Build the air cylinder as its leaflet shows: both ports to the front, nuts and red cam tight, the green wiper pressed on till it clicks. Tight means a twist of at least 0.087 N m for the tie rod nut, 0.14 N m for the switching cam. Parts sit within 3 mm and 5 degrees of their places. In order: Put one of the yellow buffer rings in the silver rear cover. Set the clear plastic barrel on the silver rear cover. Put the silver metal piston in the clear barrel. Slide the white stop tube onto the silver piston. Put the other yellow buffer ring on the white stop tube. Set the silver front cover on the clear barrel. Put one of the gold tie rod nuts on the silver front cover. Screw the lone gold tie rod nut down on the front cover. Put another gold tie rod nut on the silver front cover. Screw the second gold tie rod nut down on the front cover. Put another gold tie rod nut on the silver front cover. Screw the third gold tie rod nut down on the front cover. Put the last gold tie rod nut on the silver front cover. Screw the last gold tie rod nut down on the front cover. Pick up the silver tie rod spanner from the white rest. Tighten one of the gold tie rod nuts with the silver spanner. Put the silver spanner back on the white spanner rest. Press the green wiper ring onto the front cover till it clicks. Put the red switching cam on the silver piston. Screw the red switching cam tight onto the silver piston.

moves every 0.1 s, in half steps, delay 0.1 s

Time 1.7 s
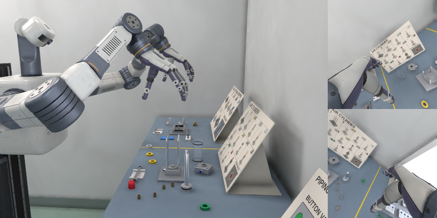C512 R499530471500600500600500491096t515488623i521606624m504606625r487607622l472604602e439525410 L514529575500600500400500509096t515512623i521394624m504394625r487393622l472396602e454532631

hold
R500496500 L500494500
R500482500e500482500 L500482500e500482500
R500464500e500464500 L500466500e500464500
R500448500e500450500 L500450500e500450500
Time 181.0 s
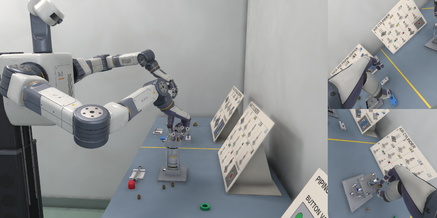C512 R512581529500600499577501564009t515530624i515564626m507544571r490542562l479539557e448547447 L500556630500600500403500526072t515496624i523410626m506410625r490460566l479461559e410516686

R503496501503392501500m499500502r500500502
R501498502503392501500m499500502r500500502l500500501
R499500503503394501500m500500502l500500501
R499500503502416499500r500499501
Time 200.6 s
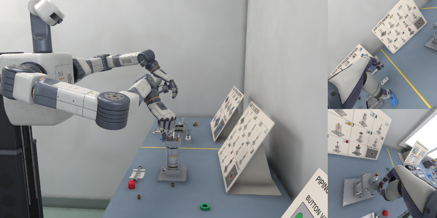C512 R501580531500600500559501420000t514536623i516556626m507545563r490543556l478542551e462533472 L500556629500600500403500526072t515496624i523410626m506410625r490460566l479461559e411516686

R501498502498616501500e519400583 Le500500500
R501500502500616500500e509432578
R500500500500614500500e505442573
R501500502500592500500e500456555
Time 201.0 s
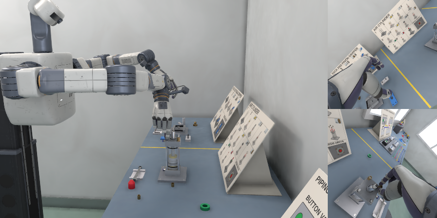C512 R501580530500600500489500401000t515535624i516555626m507545563r490543556l478542551e465517486 L500556630500600500403500526072t515496624i523410626m506410625r490460566l479461559e411515686

R499500506499560503500e497458543
R499502506501536502500e490424550
R501500502502522499500e486416548
R503498501
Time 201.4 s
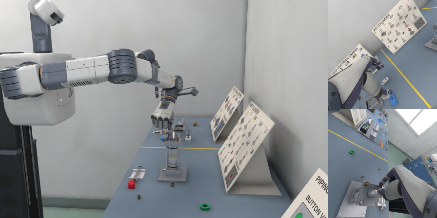C512 R500580531499600500460499408000t516535624i516555626m507545563r490543556l478542551e464510493 L500556629500600500403500526072t515496624i523410626m506410625r490460566l479461559e411516686

hold
hold
R504500502500498500500
R505498504500492500500t501504499i501495498e502506499
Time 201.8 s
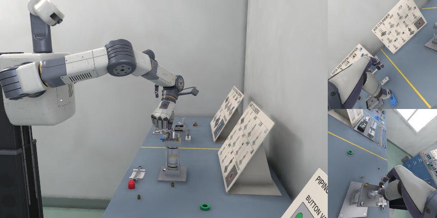C512 R500580531500600500458500409000t515535624i516555626m507545563r490543556l478542551e463503496 L500556630500600500403500526072t515496624i523410626m506410625r490460566l479461559e411516686

R504498502500482500500t500499500i500501500e502508489
R502500503500466500500t500497500i500502500e504516478
R501500502500438500500t500495500i499503500e503510465
R500500500502410499500t500495500i499507499m500500502r500499502l500499501
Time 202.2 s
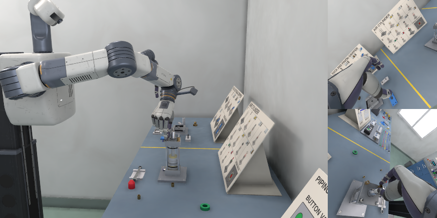C512 R501580531499600500478500402005t515533624i516560626m507545563r490543556l478542551e464505493 L500556630500600500403500526072t515496624i523410626m506410625r490460566l479461559e410516686

R502500499502394499500t500498500m500499506r500498506l501498505
R500500500502390499500t500499500m500499504r500499504l500499503
R500500500499388498500i500501500m499499506r500497504l501499505
R500500500500390500500i500499500m499499505r500498504l501499504
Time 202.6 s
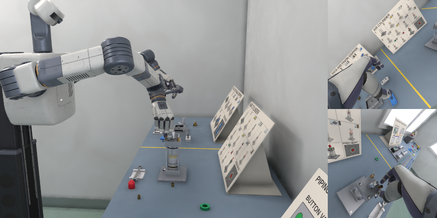C512 R501580531500600501539501408009t515530624i515565625m507544568r490541560l478541555e463501485 L500556630500600500403500526072t515496624i523410626m506410625r490460566l479461559e410516686

R502498499500388500500m500500505
R502500499500390500500r500500502l500500502
R499500498502390499500m500500502r500500502l500500501e469486410
R500500500502394499500
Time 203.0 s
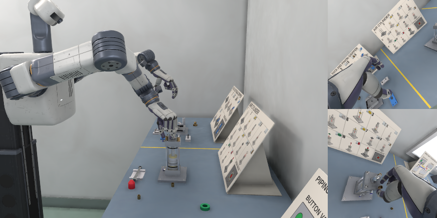C512 R501580531500600500594500466009t515530624i515564626m506544574r490539565l479540559e458497467 L500556630500600500403500526072t515496624i523410626m506410625r490460566l479461559e410516686

R500498500502416499500r500501501
R500498500502444499500t499504500i500495500r500501501
R500502500501470502500e490498478
R503502501501486502500t500503500i501494500
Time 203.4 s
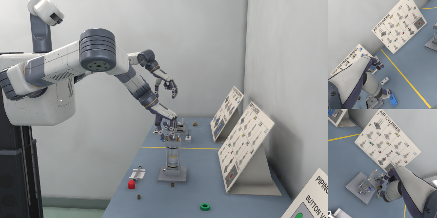C512 R501580531500600500600500510004t515533624i515561626m506543574r490540566l479539559e453496456 L500556630500600500403500526072t515496624i523410626m506410625r490460566l479461559e410516686

R503500501t500503500i500496500
R500500500500506500500t500503500i500497500
R500500500500518500500t501502499i501496498r500500499
R501500502500534500500t501506498i501493497m500500497r500500497l500500498
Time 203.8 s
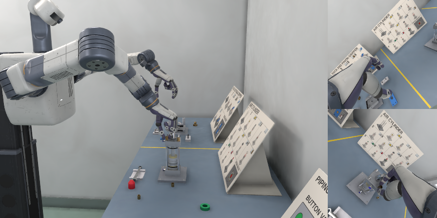C512 R501580531500600500600500507001t515534624i516557626m506543574r490540566l479539559e454496457 L500556630500600500403500526072t515496624i523410626m506410625r490460566l479461559e411516686

R501500502500564500500t501506498e521500553
R501500502500592500500t501507498m500500497r500500497l501500497
R501500502499608498500t502509498i501493498m500500497r500500497e532506592
R501500502498612501500t502509497m500500497r500500497l501501498
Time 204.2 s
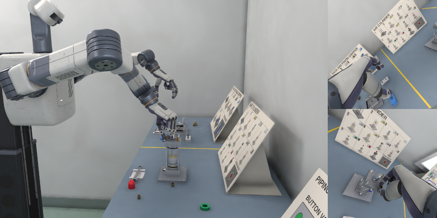C512 R501580531500600501594501465000t514535624i516556625m506544571r490540563l479540556e457496464 L500556630500600500403500526072t515496624i523410626m506410625r490460566l479461559e411516686

R501500502498614501500t502510497i501491497m500500497r500500497l500500498e525520589
R502500499498614501500t503510497i502490497m500500497r500500497l500500498
R500500500497614499500m500500497l500500498
R500500500498614501500m500500497r500501498l500501498e514540560
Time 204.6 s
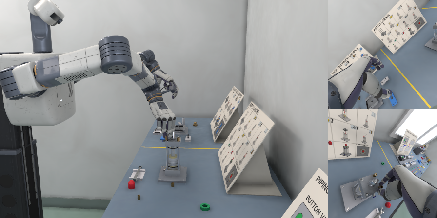C512 R501580531500600500538500407000t514535624i517555625m506544567r490540559l479540553e463502483 L500556630500600500403500526072t515496624i523410626m506410625r490460566l479461559e411516686

R500500500500616500500
R501500502500608500500m500501497r500501498l500501499
R498500501498586501500
R497500502499556503500t501506498i500493497m500500499e498490533
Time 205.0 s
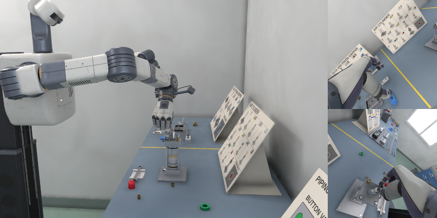C512 R502580531500600500469500405000t516538623i517555625m506545563r491541557l478541552e464510491 L500556630500600500403500526072t515496624i523410626m506410625r490460566l479461559e411516686

Rt499501500i500498499m500499501r500500501
R498498504500504500500t498497500i500502500
R495500503500484500500t499495500i500503500m500500501e500500493
R497500502501466502500t499494500i500505500e502510482
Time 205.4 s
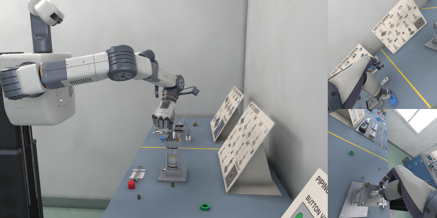C512 R501580531500600500462500408001t515535623i517558625m506544564r491541557l478541552e464507494 L500556630500600500403500526072t515496624i523410626m506410625r490460566l479461559e411516686

R498500501501436502500i500503500
R500500500502410499500t500499500e495472463
R500498500502394499500i499502500m500500502r500500502l500499501
R499500498500390500500t501500501i499502500m500498504l500500503
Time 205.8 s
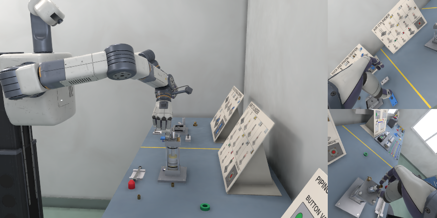C512 R501580531500600500504500400006t514531623i517561625m506544565r491541558l478541552e464506490 L500556630500600500403500526072t515496624i523410626m506410625r490460566l479461559e410516686

R499500498500390500500i499502500m500499507r500499506l500499503
R502500499500388500500t500499501l501497504
R500500500500388500500t500499500m500501504r499500504l501498503
R500500500500388500500m500500502r499500502l501499503e474480414
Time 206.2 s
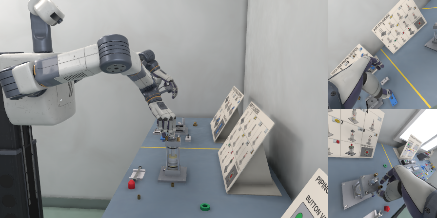C512 R501580531499600500576500435008t515530624i516564625m507543572r490540564l479538557e460499474 L500556630500600500403500526072t515496624i523410626m506410625r490460566l479461559e410516686

R500500500502388499500m500500502r500500502
R500500500502394499500e466492409
R500500500502418499500m500501501l500501501
R500500500502444499500t500505500i500495500l500501501
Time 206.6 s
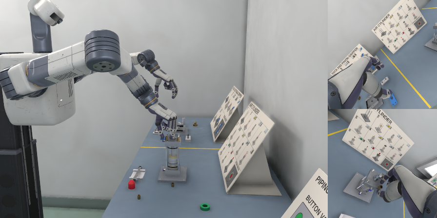C512 R501580531500600499600500497008t515530624i516564625m507543574r490540566l479539559e455497459 L500556630500600500403500526072t515496624i523410626m506410625r490460566l479461559e410516686

R501500502501470502500
R501500502501486502500i500495500
Rt500502500
R502500499502506499500t501504499i501496499m500500499
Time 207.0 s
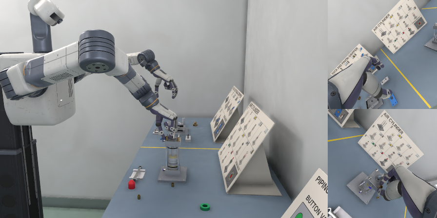C512 R501580531500600500599501512002t515534625i516558626m507544574r490540566l479539559e453497455 L500556630500600500403500526072t515496624i523410626m506410625r490460566l479461559e410516686

R502500499500518500500t501508497i501492497m500500497r500500497l500500498
R501500502500534500500t500504498i500496498e513496530
R501500502500564500500t500505499i501496499m500500497r500500497l500500497
R501500502500592500500m500500497r500500497e529500577
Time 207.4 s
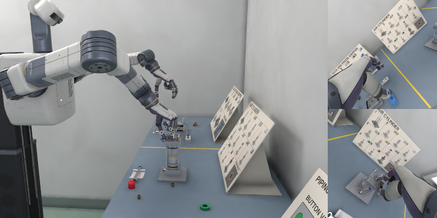C512 R501580531500600500600500497001t515534624i516556625m507544571r490540563l479539557e454497457 L500556630500600500403500526072t515496624i523410626m506410625r490460566l479461559e411516686

R501500502498608501500t501506499i501496499m500500497l500500498
R503500501498612501500t502507498i501494498m500500497r500501498l500501498e529512594
R500500500498612501500t503509498i501493498m500500497r500501498l501501498
R500500500497614499500t503509497m500500497r500501497l501501498
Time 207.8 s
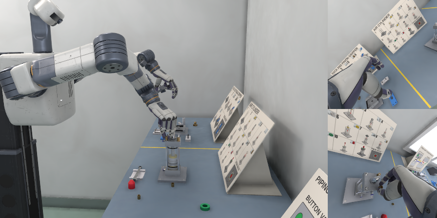C512 R501580531500600501568501427000t514535624i517556625m507544567r491541560l479540554e461500476 L500556630500600500403500526072t515496624i523410626m506410625r490460566l479461559e411516686

R500500500498614501500t503510497i501492497m500500497l500501498e519538572
R500500500498614501500t503511496i501490496r499501498
R500500500500614500500t503510497m500501498r499501498l500501498e511540553
R498500501500608500500
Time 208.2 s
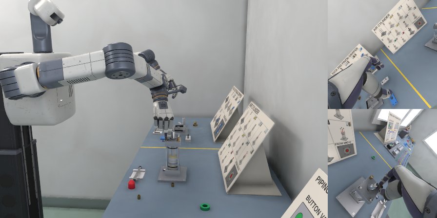C512 R501580531500600500510500401000t514536624i516556625m507544564r490542557l479541552e463505486 L500556630500600500403500526072t515496624i523410626m506410625r490460566l479461559e411516686

R497500502498586501500
R497500502499558503500e497482538
R498500501501530502500e494462530
R499498503
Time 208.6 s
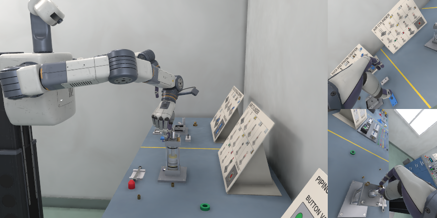C512 R501580531500600500458500409000t515537624i516557625m507545563r490542556l479542551e464506495 L500556629500600500404500526072t515496624i523410626m506410625r490460566l479461559e411516686

Rt502508498i501491497r500501499
Rt502509497i501490496
hold
R499500503500498500500t501505499i501495499
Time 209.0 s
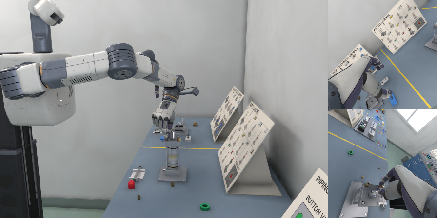C512 R501580531500600500457500410000t515537624i516557625m507545563r490543556l478542551e464506495 L500556630500600500403500526072t515496624i523410626m506410625r490460566l479461559e411516686

R497500502500494500500t501500500i500500501
R497500502500486500500t500498500i500502500e501504490
R497502502500476500500t500495500i500503499e501512480
R500502500500452500500i499503499e502514470
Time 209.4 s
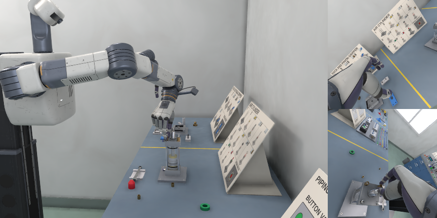C512 R501580531500600500463500407002t516535624i516560626m507545563r490543556l478542551e464506494 L500556630500600500403500526072t515496624i523410626m506410625r490460566l479461559e410516686

R500500500502424499500e498486468
R500500500500400500500i500502500m500500502r500499502l500499501
R499498498500390500500t500499500m500501504r500499504
R499500498500388500500t500498500i500501500m500499506l500498505
